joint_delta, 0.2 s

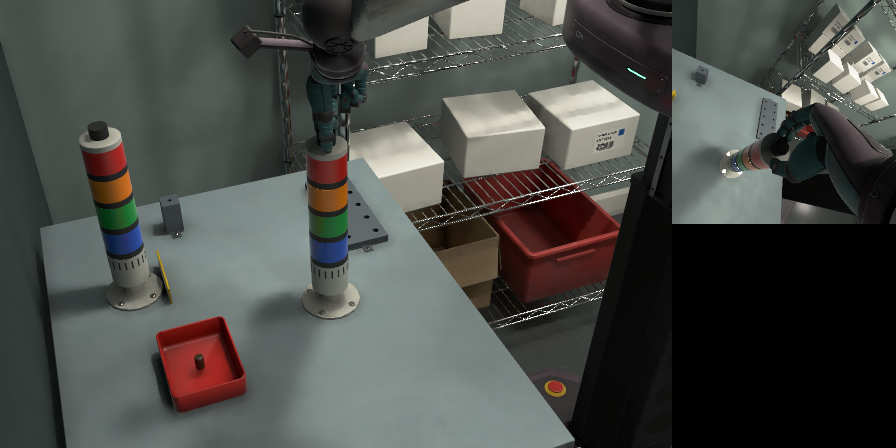R joints -46 68 -63 98 28 55 90, 497 -79 298, 0 1 -100, -32 -95 -1, 34, tips 15 22 124, 23 71 125, 6 71 125, -10 41 65, -21 40 59. Torso joints 945. Base. Camera 803 772 833, -28 -75 -60, -93 36 -2

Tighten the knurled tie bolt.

R481398562643445187245499t500499500i500500500m499501500r500499501l500500500 B500500500
